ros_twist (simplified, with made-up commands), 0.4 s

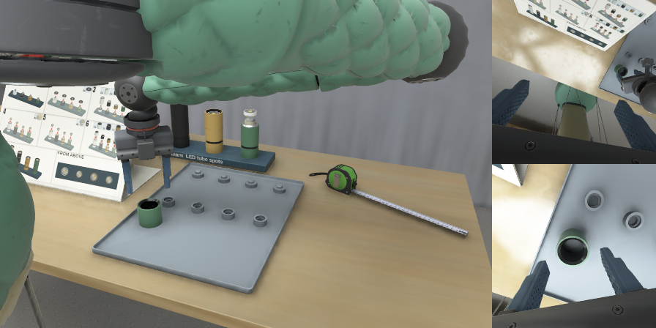R 578 -75 96, 1 0 -100, 47 -88 0, 67. L 618 175 482, 0 0 -100, 0 -100 0, 110. Camera -150 -400 511, 89 14 -43, 16 -99 1

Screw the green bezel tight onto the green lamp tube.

right_twist: {linear: {x: -0.008, y: 0.001, z: -0.012}, angular: {x: 0.00, y: 0.02, z: 0.04}}
right_gripper: {position: 0.067}
left_twist: {linear: {x: 0.001, y: 0.000, z: 0.000}, angular: {x: 0.00, y: 0.00, z: 0.00}}
left_gripper: {position: 0.110}
